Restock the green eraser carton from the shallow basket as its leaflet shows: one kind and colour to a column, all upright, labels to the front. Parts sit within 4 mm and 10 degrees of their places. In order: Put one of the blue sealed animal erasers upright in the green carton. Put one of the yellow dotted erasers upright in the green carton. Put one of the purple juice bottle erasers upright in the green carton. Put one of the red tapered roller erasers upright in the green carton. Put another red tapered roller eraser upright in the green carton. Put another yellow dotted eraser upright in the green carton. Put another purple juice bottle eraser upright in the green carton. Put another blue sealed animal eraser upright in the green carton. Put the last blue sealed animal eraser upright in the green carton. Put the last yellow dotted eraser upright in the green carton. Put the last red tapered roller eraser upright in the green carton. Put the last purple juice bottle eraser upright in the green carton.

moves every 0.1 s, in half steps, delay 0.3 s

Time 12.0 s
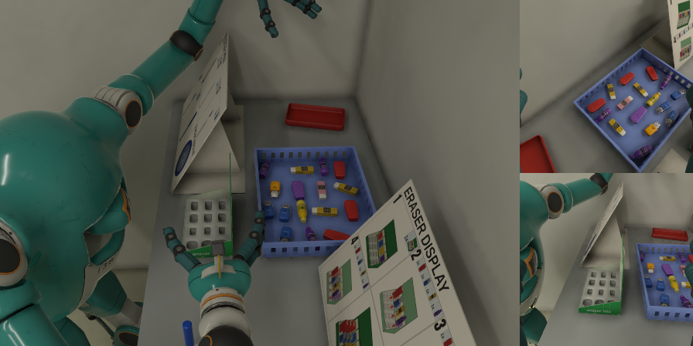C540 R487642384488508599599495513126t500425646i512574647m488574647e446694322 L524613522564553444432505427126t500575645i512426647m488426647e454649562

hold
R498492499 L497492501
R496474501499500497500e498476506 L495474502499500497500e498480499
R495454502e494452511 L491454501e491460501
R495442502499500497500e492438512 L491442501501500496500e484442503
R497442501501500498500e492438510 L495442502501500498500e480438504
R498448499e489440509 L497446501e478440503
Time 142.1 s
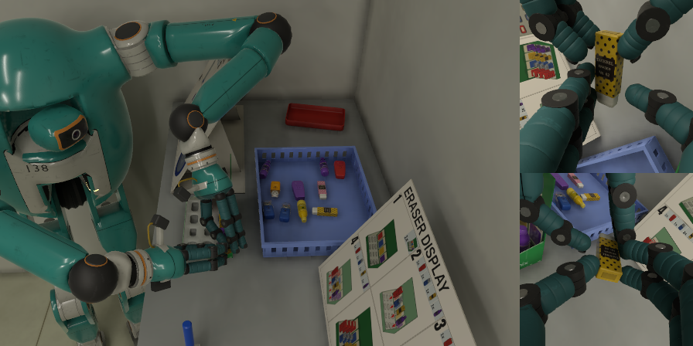C540 R484671397573537557568456441015t500486645i512521646m488517646e379643404 L491672406534577446435561546024t500525642i512483657m488485657e510612500

R490496499491498497500 L523472527501496503500
R482496502482494492500 L539470547502492505500
R477498518463488485500e441504457 L553478573506488508500e499474584
R476504534446482479500e435498455 L566490592511482512500
R476508547434476476500 L570500604512478515500
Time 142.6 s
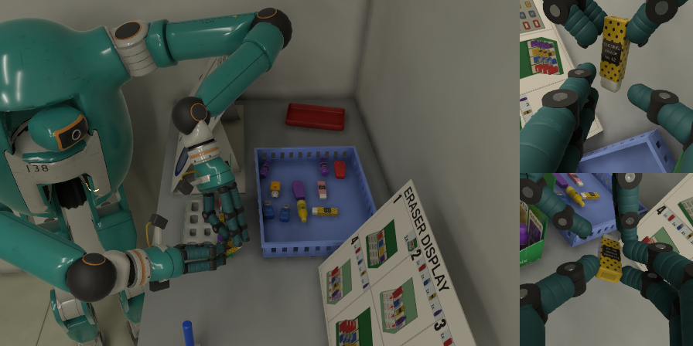C540 R483671397573538557568454443015t500486645i512521646m488517646e377644403 L493668409534578447434560546024t500526643i512483657m488486657e510610504

R479510550430470476500 L568506610512478515500
R480508552427468477500 L565508613512478515500
R480508552429466480500e479466482 L562512614513476513500
R480510552430462482500e489458488 L558516615513476511500
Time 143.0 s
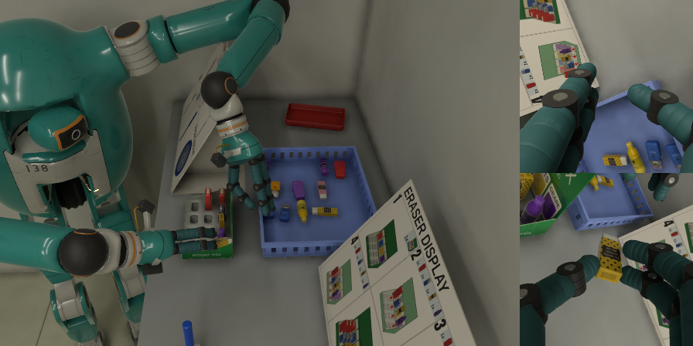C540 R478672403572548549565429474015t500486645i512521646m488517646e364644394 L506666428533583456424552540024t500526642i512483657m488486657e509606524

R481510550431460485500e498456493 L556522614513476511500
R481508550432458488500e505452498 L557526612513476511500
R481510550431456491500 L559532611513476511500
R481510550432454494500 L561536607512474508500
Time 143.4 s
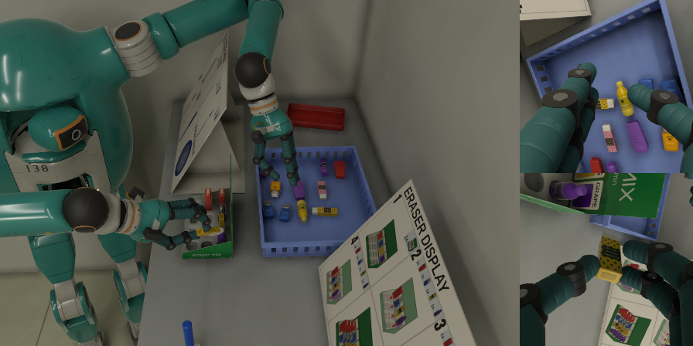C540 R474674414569562537553421532015t500486645i512521646m488517646e359638390 L520669453531590469414541530024t500526642i512483657m488486657e504604545

R480512552436452497500 L563540606513474506500
R481512550437450500500 L564544602514476507500e487502519
R481510550436450501500 L566548597513476506500
R483510551439448505500e540444533 L558550579511480504500
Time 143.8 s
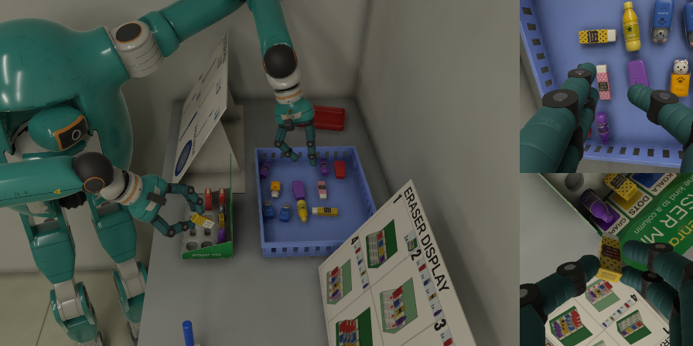C540 R470676425564573524529449581015t500486645i512521646m488517646e361627391 L533676477529594483407531517024t500526642i512483657m488486657e497603557

R485514550443448506500e542448538 L543550559509484503500
R492526542453458501500 L524540529
R500540530468470495500 L509528511
R509548516482482492500 L502512501
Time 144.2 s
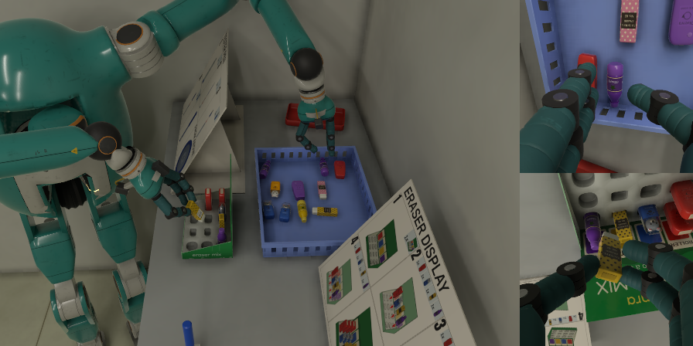C540 R466679436556582510493493600015t500486645i512521646m488517646e368616396 L547686497526597497403526503024t500526642i512483657m488486657e495603559

R513550505494494492500
R512538502500500494500
R506520500 L500500500500498500500
R502508501
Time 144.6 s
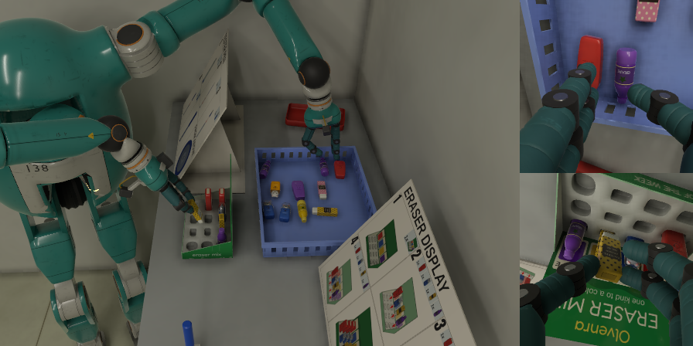C540 R466687442557582501469520593015t500486645i512521646m488517646e375615401 L550692502525597500403525500024t500526642i512483657m488486657e497603557

hold
hold
hold
R503506497498492499500 L497502501500506500500
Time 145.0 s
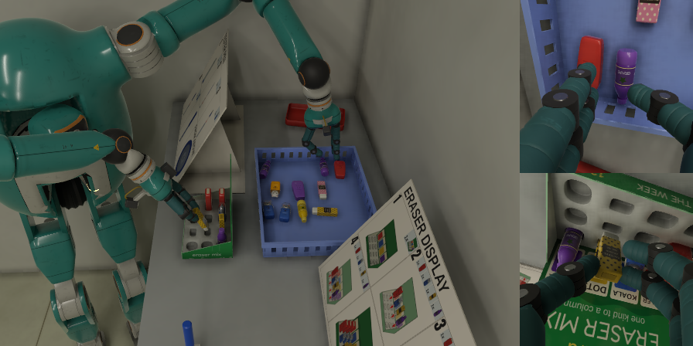C540 R467692442559581501470521593015t500486645i512521646m488517646e376620401 L550692502525597500403525499024t500526642i512483657m488486657e497603557

R504514495496484499500 L496508501501514498500
R501514496 L493520502501516498500
R500508500500496500500 L493530502500518500500
R497506501 L497536501500512500500
R496506501 L500540500
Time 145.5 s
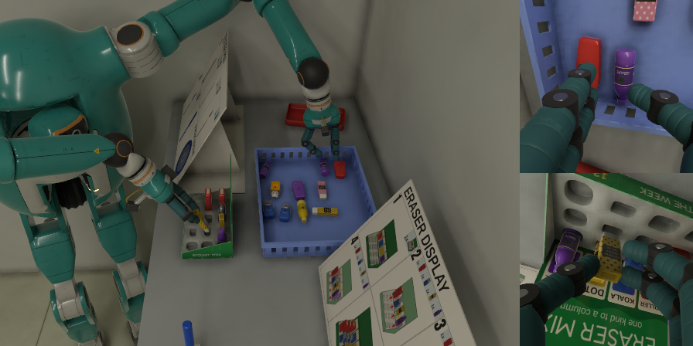C540 R468694442559581503465522591015t500486645i512521646m488517646e376620400 L550693502525597499403525504024t500526642i512483657m488486657e496603557

R498502499501500504500 L500532500
R503500499499500510500 L500522500
R511498499497502522500 L501516503
R519498500497502533500 L501514503500502500500
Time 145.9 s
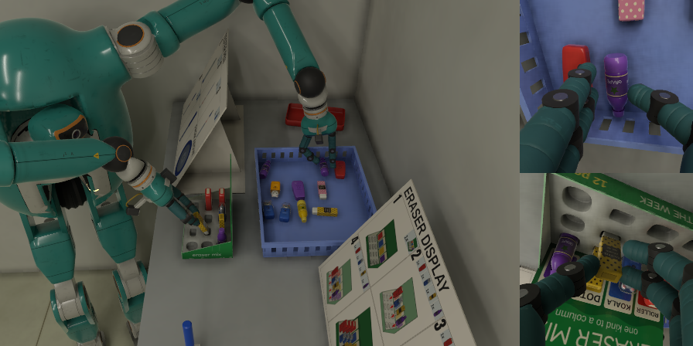C540 R467696442559581504463522590015t500486645i512521646m488517646e376621400 L549701502525597497404526512024t500526642i512483657m488486657e498604555

R525496500498500537500 L500510500
R527498501498500537500 L501508498500500500500
R523500501498500535500
R518500502499500529500 L500500500
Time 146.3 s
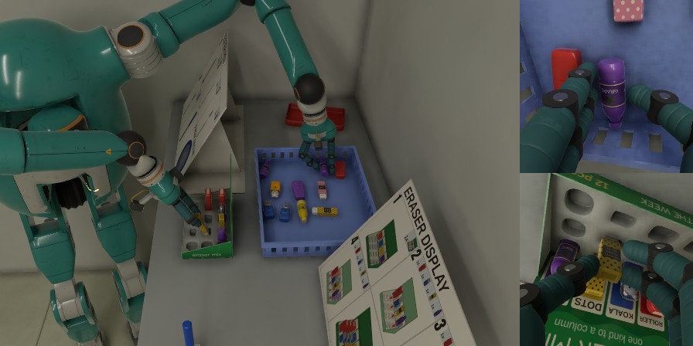C540 R469696442546589503461517590015t500486645i512521646m488517646e382617406 L549705502526597497404526513024t500526642i512483657m488486657e499605554

R510498501499500516500
hold
hold
hold
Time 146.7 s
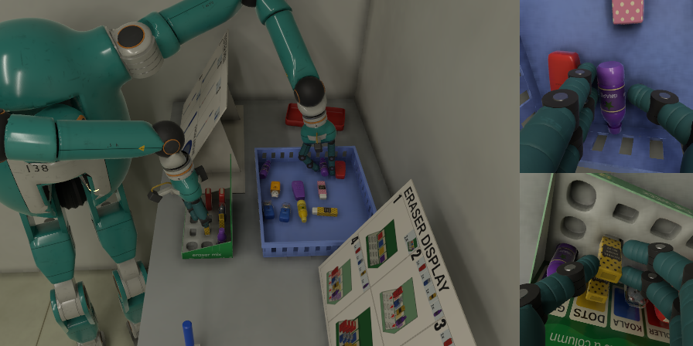C540 R473696442522598503457506590015t500486645i512521646m488517646e392621418 L549706502525597497404526513024t500526642i512483657m488486657e500605553

R499502502498506499500
R499504504498510499500
R499506504
R501504503
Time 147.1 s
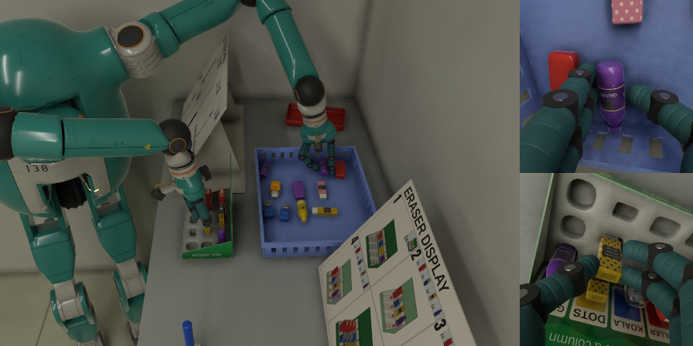C540 R474695442519598503457506590015t500486645i512521646m488517646e393621419 L549706502526597497404526513024t500526642i512483657m488485657e500605553

R502504501
R502506501
hold
hold
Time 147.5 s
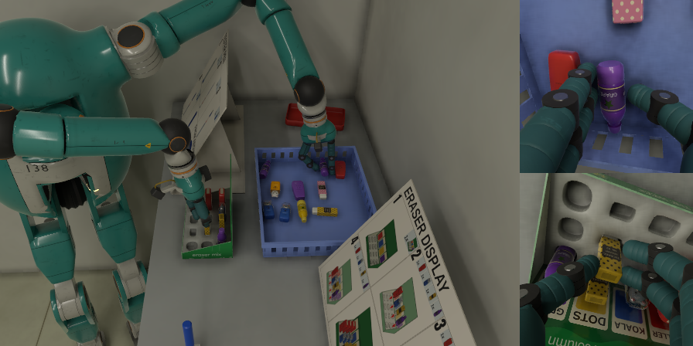C540 R474696443520598501461507592015t500486645i512521646m488517646e393621420 L549705502526597497404526513024t500526642i512483657m488485657e500605553

Lt500494500
Lt500495501
Lt500494500
Lt500494499
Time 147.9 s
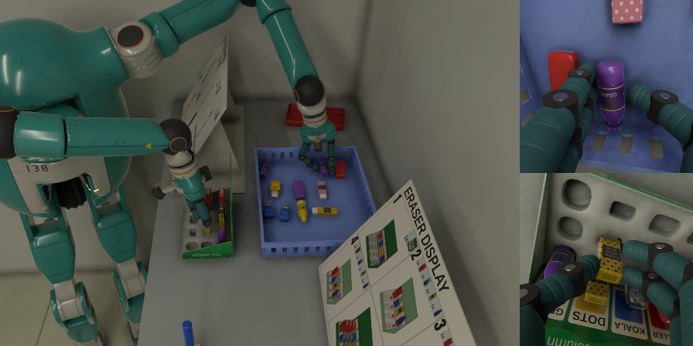C540 R474696443520598501461507592015t500487645i512521646m488517646e394621420 L549706502526597497404526513024t500526642i512483657m488485657e500605553

Lt500493499
Lt500491497
Lm500499500
Lt500495498i500503500m500501500
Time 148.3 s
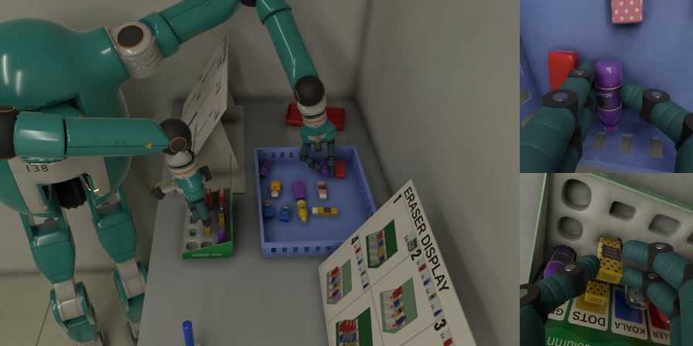C540 R474696443520598501461507592015t500487645i512521646m488517646e394621420 L549706502526597497404526513017t500519643i512483657m488485657e500605553

Li500505499
Lt500497499
hold
hold
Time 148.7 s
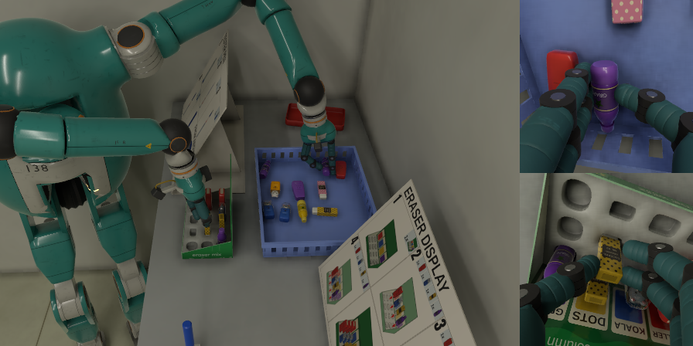C540 R474696443520598501461507592015t500487645i512521646m488517646e394621420 L549706502526597497404526513016t500515642i512481657m488483657e500605553

R501504498501500503500t500503499m500496499 L500488500
R503504499503498503500t500499500m500499500 L498470499
Rt500498500i500502500m500501500 L496448499
Rt500497500i500503500m500502500 L496434499e477494530
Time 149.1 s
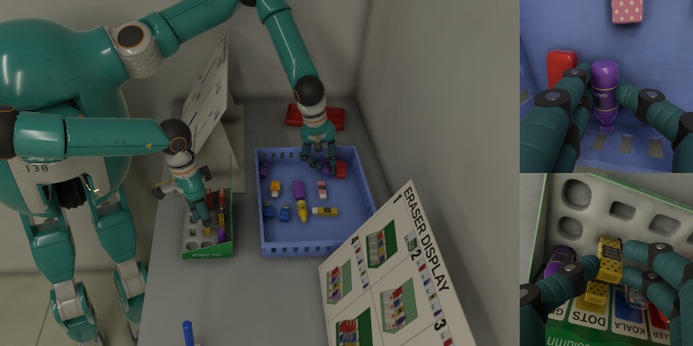C540 R474696443520598501461507592015t500487645i512521646m488517646e394621420 L549706502526597497404526513016t500515642i512482657m488483657e500605553

Ri500501500 L497442501
R500498500i500498500 L497462501
R501490498t500496500 L500482500
R501482498t500496500
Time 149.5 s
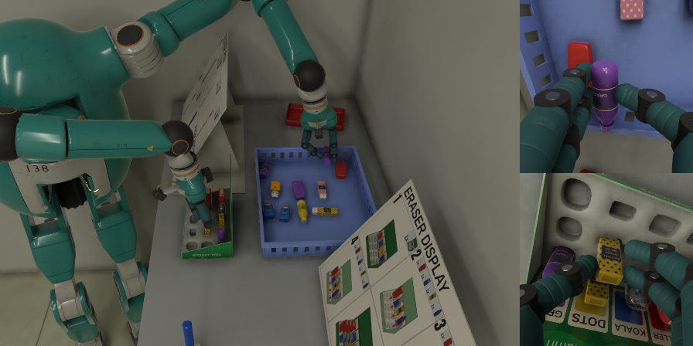C540 R474697443518598503460505592020t500484645i512523647m488519646e394622420 L548694502526597496404526513016t500515642i512482657m488483657e496603558

R498472499t500496500
R494466500t500498501e496472499 L500500500
R487464500m500501501
R483468501
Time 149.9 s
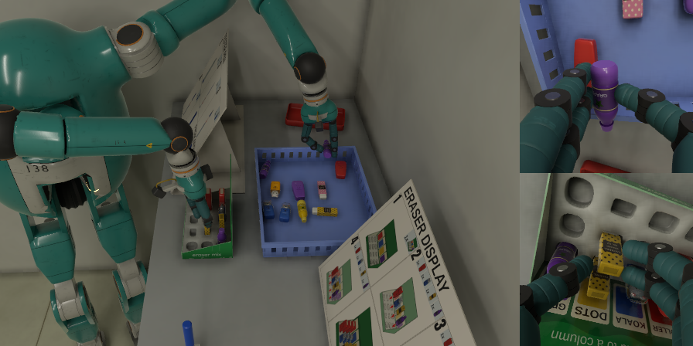C540 R474694442519598503460505592023t500480645i512521646m488520646e394621420 L548690502526597497404526513016t500515642i512482657m488483657e494603560

R487484500
hold
hold
R499500502
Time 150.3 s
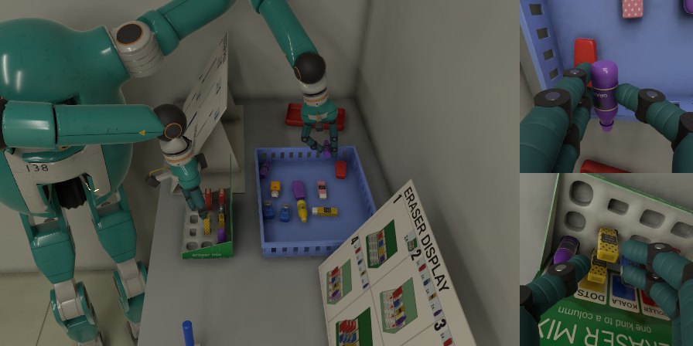C540 R471687443519598503460505592025t500479646i512521646m488521647e392615418 L548690502526597497404526513016t500515642i512482657m488483657e494603560

hold
R498498499t500504500i500496500m500495500 L498498499
R495494496500502500500t500503499i500498500m500497499 L498490495497496501500
R492486493503508499500t500507498i500496499m500495499 L493482485495488502500
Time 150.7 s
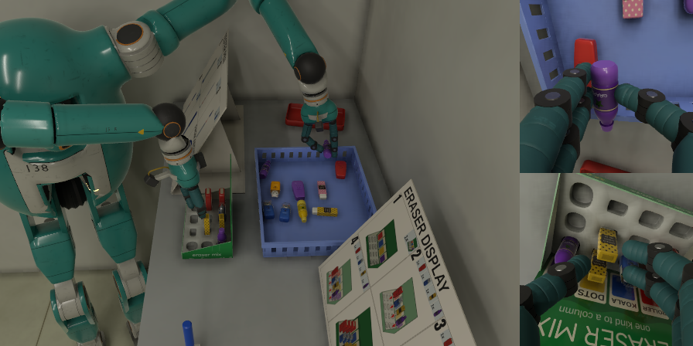C540 R471687443519598503460505592025t500479646i512521646m488521647e391615418 L548690502526597497404526513016t500515642i512482657m488483657e494603560

R493476483506520494500t500502500i500499500m500499500 L478476459487470508500
R498468470510534491500t500504499i500497499m500497499 L464472433477452513500
R505468460515546488500t500499500i500499500m500499500 L454474411471438518500
R513470456518552485500t500498501e472486471 L448478400469430521500
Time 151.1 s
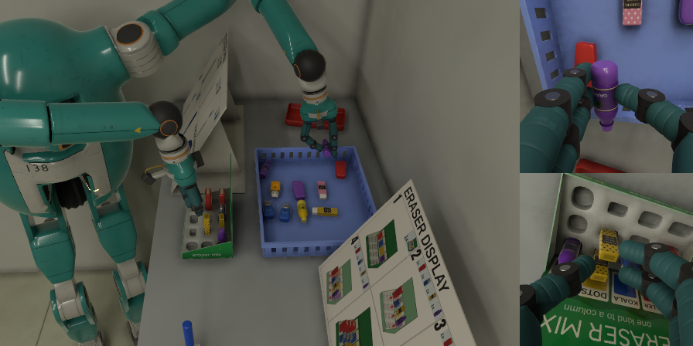C540 R470685441520598503464504593016t500484645i512517646m488517646e390613416 L547688499524597495403525505016t500515642i512482657m488483657e494603560

R515472455520554486500i500500501e473488474 L447480395470426526500
R515470455522554486500e475490475 L447480395471424530500
R516470453525552488500e474496476 L444480397472424533500
R516470453526552486500e476498477 L444480397476426534500
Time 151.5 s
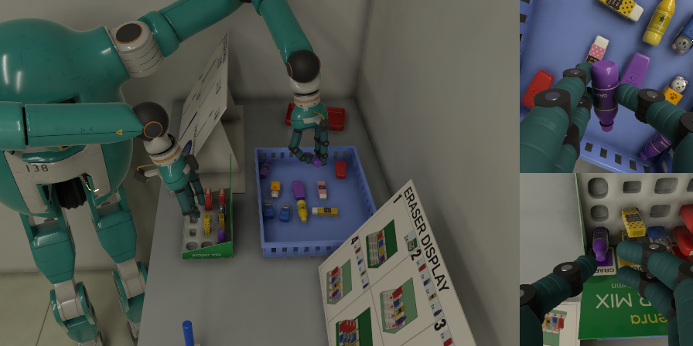C540 R472678433531595505499495600015t500483645i512516646m488516646e384610410 L536682480515598484410507456016t500515642i512482657m488483657e498603556

R518470453526552486500e475498479 L447478395479426537500
R515474455530550487500e477502480 L447482395480426540500
R516472453532550488500 L445480395482426540500
R516470453532548488500 L444478397485428544500
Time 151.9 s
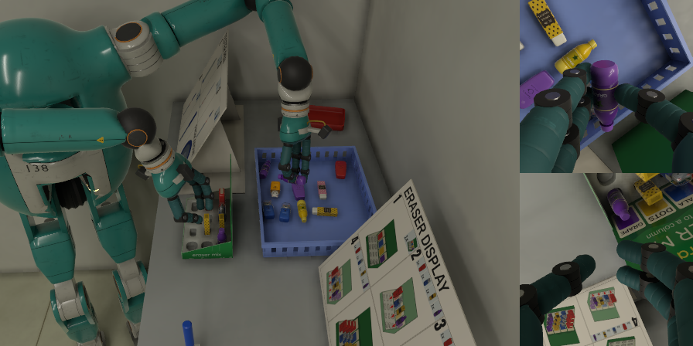C540 R475671423543590507536476590016t500482646i512516647m488516646e379609405 L524677457503596471449477417016t500515642i512482657m488483657e503605546

R515472455534548488500 L446480397486430548500
R517472455535546489500 L446482397488430549500
R517474455535544489500 L448482400491434550500e511502430
R518478460533540490500 L451482407494440549500e507498437
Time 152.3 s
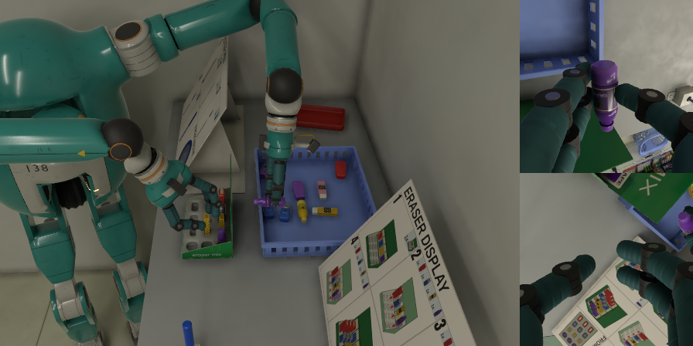C540 R479665412554584510562453563016t500482646i512516647m488516646e374610401 L511673434492591459509460409016t500515642i512482657m488483657e508606533

R520492471526530492500 L464486431496456537500
R524506485516518495500 L477492456498472525500
R528520497507508498500 L490496480498486512500
R528526503
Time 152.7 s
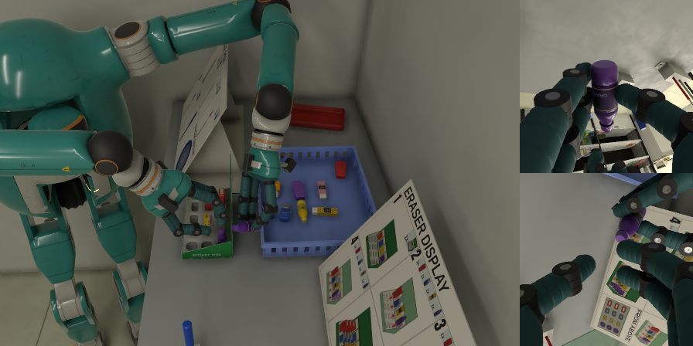C540 R483659403564576512572436527016t500482646i512516647m488516646e371612398 L499669413482584449561469427016t500515642i512482657m488483657e510607519

R520524505
R512516502
hold
hold
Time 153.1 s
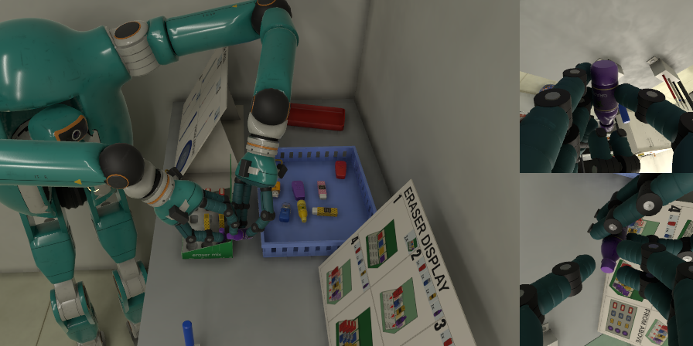C540 R489664402565575512572434519016t500482646i512516647m488516646e376617401 L497668409481582446570473434016t500515642i512482657m488483657e511607514

hold
Rt500505500m500497501
Rt500509497m500493497
Rt500509497
Rt500509496m500493497
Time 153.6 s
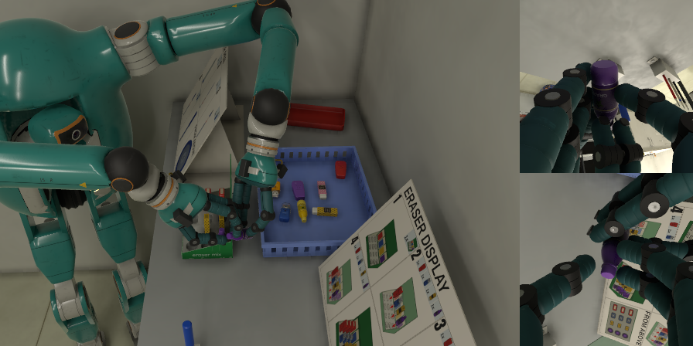C540 R490665403565575512572434519016t500483646i512516647m488516646e377618402 L497668409481582446570473434016t500515642i512482657m488483657e511607514

Rt500509496m500493497
hold
Rt500508497
Ri500498499
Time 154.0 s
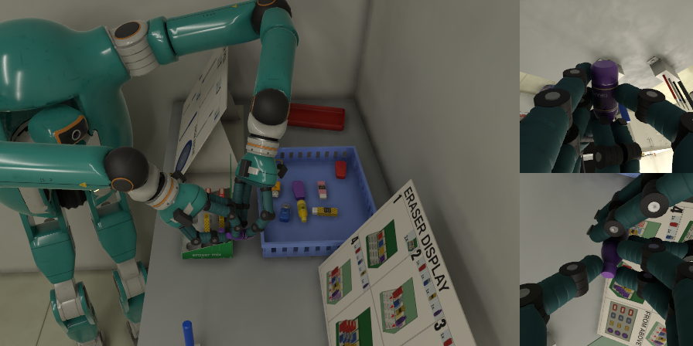C540 R490665402566575512572434519009t500489644i512517647m488513645e377618402 L497668409481582446570473434016t500515642i512482657m488483657e511607514

Rm500492497
Rt500507497
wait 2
Lt500506500i500501500m500499500
Lt500504500i500501500m500499500
Lt500504499i500501500m500499500
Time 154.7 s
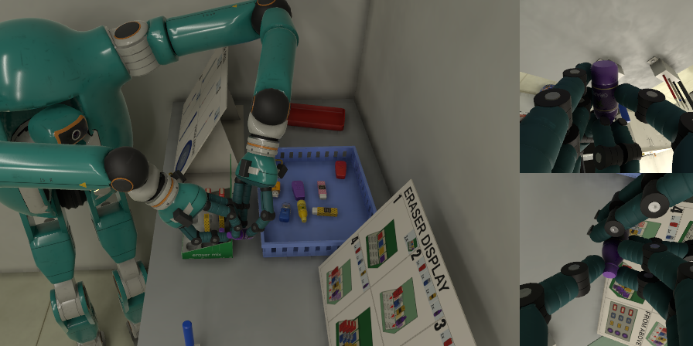C540 R490665403566575512572434519008t500490644i512517647m488514645e377618402 L497668409481582446570473434016t500515642i512482657m488483657e511607515

Rm500494498 Lt500505500i500499500m500499500
Lt500506501i500499500m500499500
Lt500507501
Rm500493497 Lt500505501
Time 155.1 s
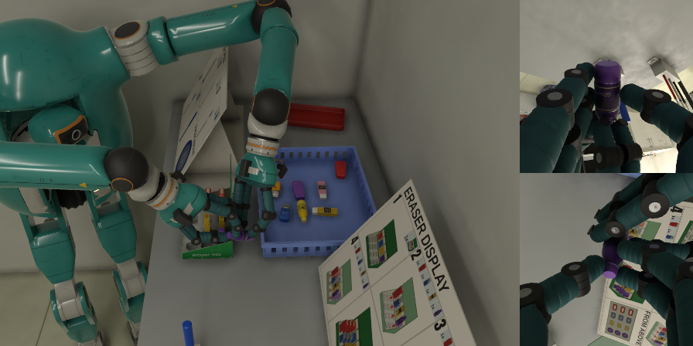C540 R490665402566575512572434519008t500490644i512517646m488514645e377618402 L497668409481582446570473434020t500520641i512482657m488484657e511607515

Rm500492497
Rm500494498 Lt500502501
hold
hold
L504494508t500501500
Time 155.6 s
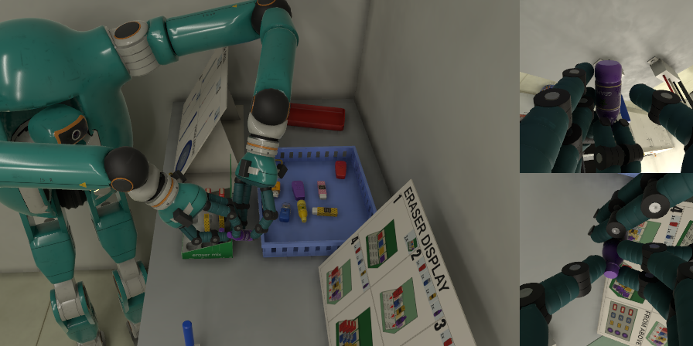C540 R490665402566575512572434519007t500491644i512517646m488515646e377618402 L497668409481582446570473434027t500527643i512481657m488484657e511607515

L507486517
R493496502496498499500e491486495 L515476530501504498500
R484492505491492497500e481482487 L519472543500510494500
R474494514479478493500e471484480 L521484551501528484500t500501501
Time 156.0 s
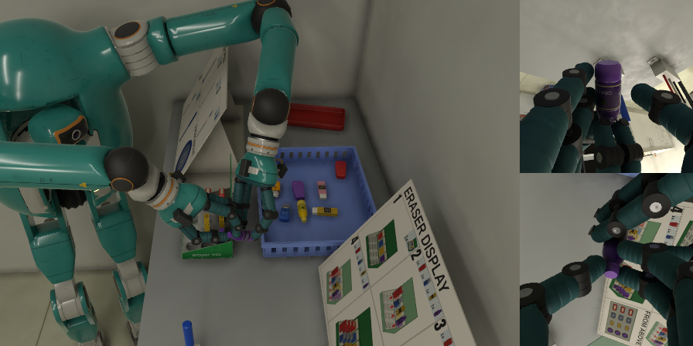C540 R490665402566575512572434519007t500491644i512517647m488515646e377618402 L498668410481582447570473434029t500529644i512481657m488484657e511607515

R468506525465462490500e465486478 L520502553503550472500t500500501
R466518533453452488500 L522518554505566466500t500499500
R466522539448446486500 L522526554505576461500
R464526543446446486500 L522528554505582461500
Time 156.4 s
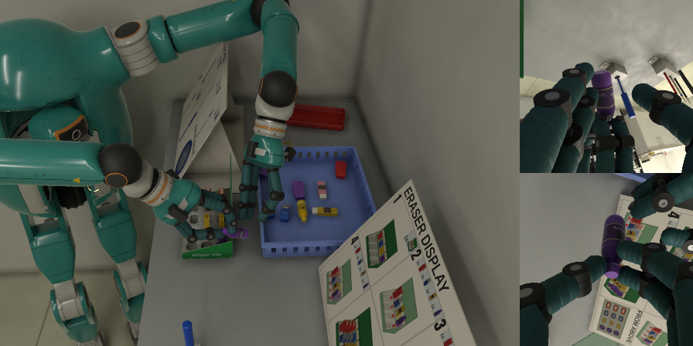C540 R487664404567574511568434530007t500492643i512516646m488515646e373615399 L502663419481583448561469427029t500530644i512481657m488486657e510606523

R464526543445446488500 L519528555503584465500
R465524541443446487500e482478496 L519528555504584470500t500499500
R467526542443446487500e488478498 L520528553505586472500
R465526541443448489500 L522528554505588474500
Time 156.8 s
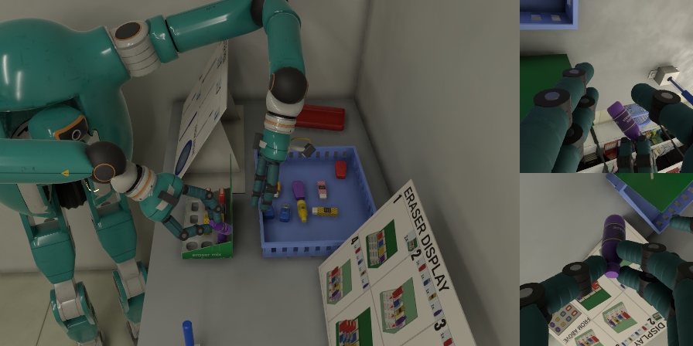C540 R479669412570571509542449575007t500492643i512516646m488515646e366613395 L506668431480590462504462408028t500529644i512481657m488486657e509607527

R464528543443448489500 L522530554503588478500
R467524542441448488500 L520528553504588482500
R469528540443452487500 L520528553505590485500t500500499
R480538533452462486500 L520530553506590489500e502500501
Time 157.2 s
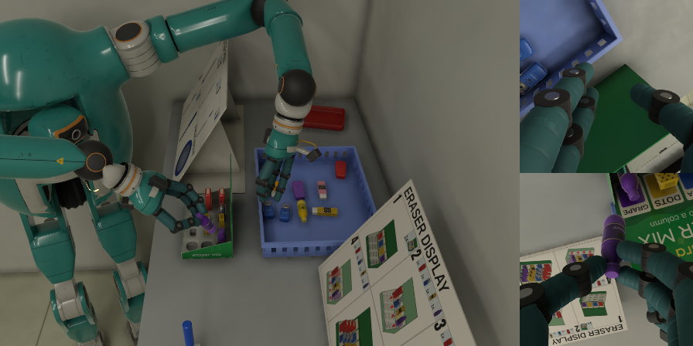C540 R472674421573568507503486599007t500492643i512516646m488515646e363609394 L511675443480595477441470425027t500528644i512481657m488486657e509608529

R494548523465472484500 L521530551504586493500e500498500
R506552515480484485500 L517534544504574495500t500499500
R513550506493494489500 L512538534503556497500
R512536502498500493500 L506532519503532499500
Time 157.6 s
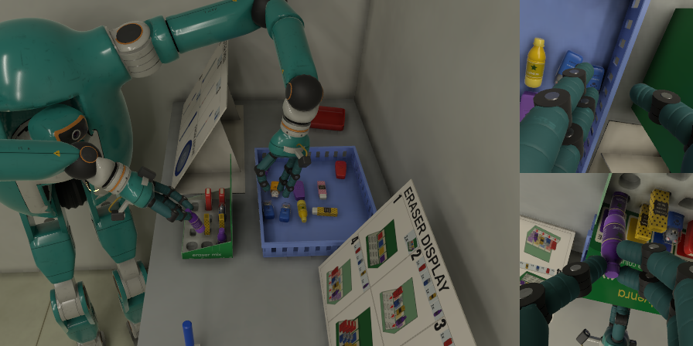C540 R466681430577564505470528591007t500492643i512516646m488515646e362613393 L516681455481598493404480478027t500528643i512481657m488486657e509608530

R508520501 L502522505502512501500t500501500
R504508501 L499512502t500501500
R501504498 L500504500
hold
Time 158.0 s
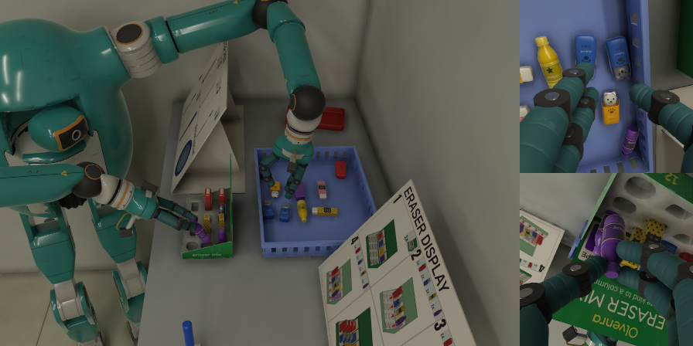C540 R468690431581558505466539586007t500492643i512516646m488515646e363627391 L518687462483598503403483517026t500527643i512481657m488486657e510609530

hold
L501508498
L499518497
L499528496501498498500
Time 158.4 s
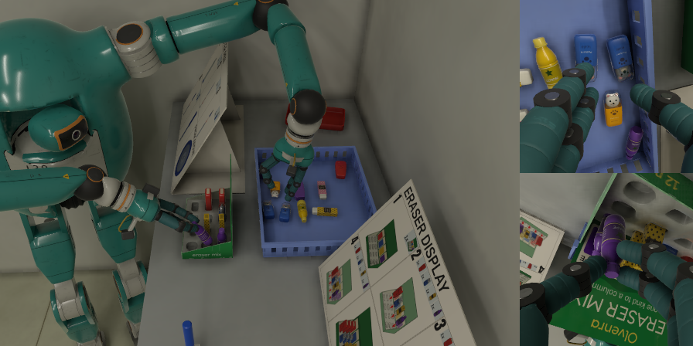C540 R468692432582558505467540586007t500492643i512516646m488515646e363629392 L519690463482598504404482520027t500528643i512481657m488486657e510610529

L499536496501496498500
L499536497
L500532500
L500524500
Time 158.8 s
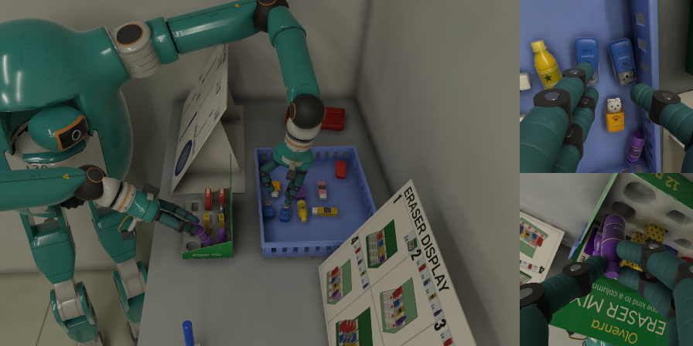C540 R468692432582558505467540586007t500492643i512516646m488515646e363629392 L519693462483598504403483519027t500528643i512481657m488486657e510611528

L501514498
L502508494500504500500
L501508490499508502500i500499500
L503508486499510502500
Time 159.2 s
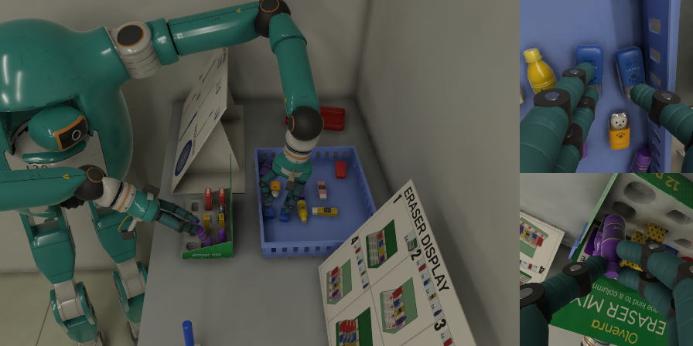C540 R468692431582558505467540586007t500492643i512516646m488515646e363629392 L519700462483599504403483518027t500528643i512482657m488486657e511613526

L505506485500512500500
L505506485502512501500
L503506484502512501500t500499500
L503506484500510500500i500496501
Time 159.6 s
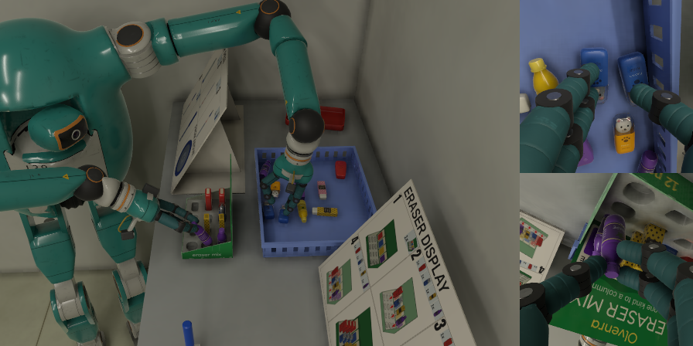C540 R468692432582558505467540586007t500492643i512516646m488515646e363629392 L519700460483599503404483522024t500528643i512487656m488486657e511614524

L505506485499510502500
L505504485501512503500
L505504485502512501500
L505504485500510500500
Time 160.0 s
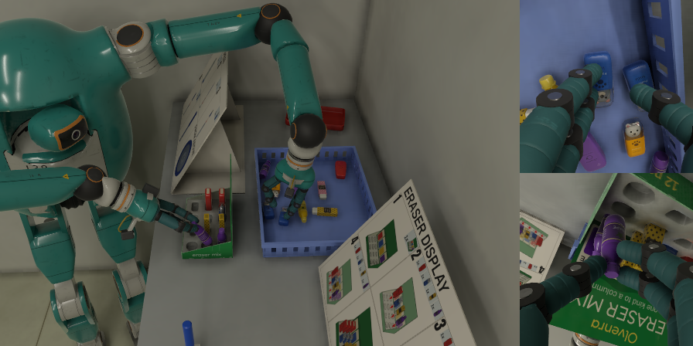C540 R468692432582558505467540586007t500492643i512516646m488515646e363629392 L520700456484599505406483530023t500527643i512489656m488486657e512615521

L505504485500510500500i500496501
L503504484500512500500
L503500486500510500500
L501500492500506500500
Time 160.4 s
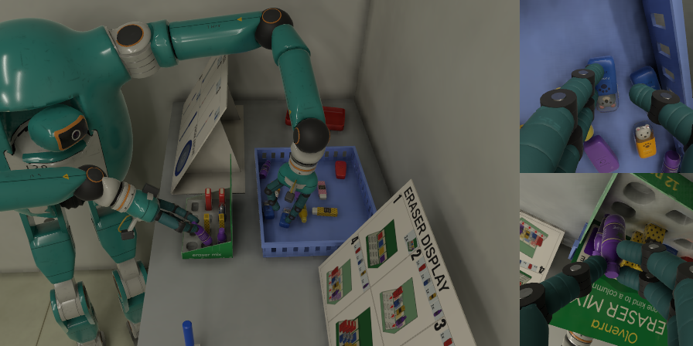C540 R468692432582558505467540586007t500492643i512516646m488515646e363629392 L521700453484599506409483537023t500527643i512488656m488486657e512616517

L501498496
L500490500
L500480500
L501466498499500497500
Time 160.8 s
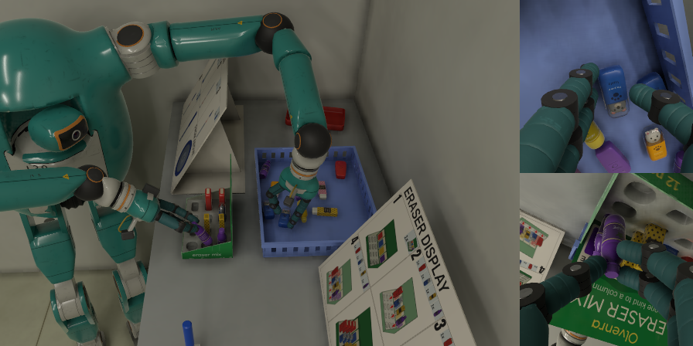C540 R468692431582558505467540586007t500492643i512516646m488515646e363629392 L522701451484598508412483543024t500527643i512486657m488485657e513617514

L501456498498498493500
L502466494495494484500
L503482491492490474500
L504496489488488468500
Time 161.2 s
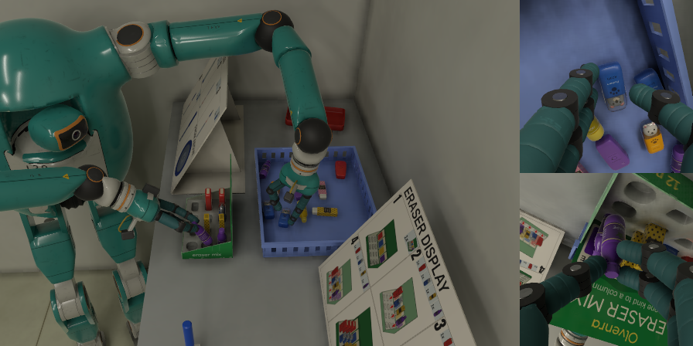C540 R468692431582558505467540586007t500492643i512516646m488515646e363629392 L522696450485599507412484544024t500527643i512486657m488485657e512616515

L505502487486488468500
L503506491488492473500
L503504492491494482500
hold
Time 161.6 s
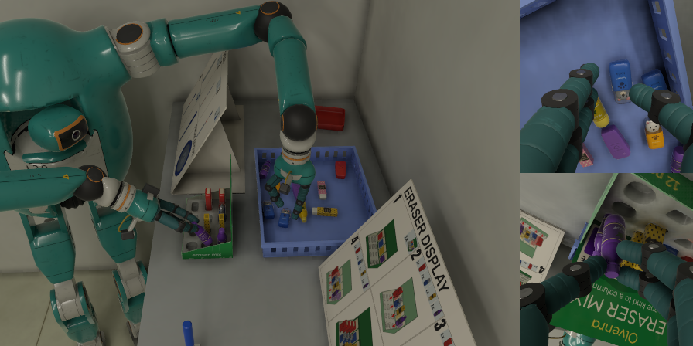C540 R468692431582558505467540586007t500492643i512516646m488515646e363629392 L523692448502600500408502538024t500527643i512486657m488485657e512613520

hold
hold
L496502507501498504500
L490504516501494509500
